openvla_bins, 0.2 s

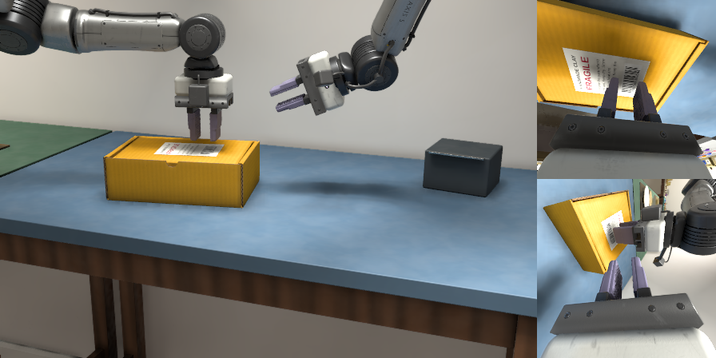R 22 -143 1243, -92 32 23, -37 -90 -23, 19. L -115 -85 1277, 0 95 30, 99 5 -15, 26. Base. Camera 413, 0 -95 -30

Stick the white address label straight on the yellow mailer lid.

128 124 127 128 128 128 136 108 106 125 128 128 128 135 128 128 128
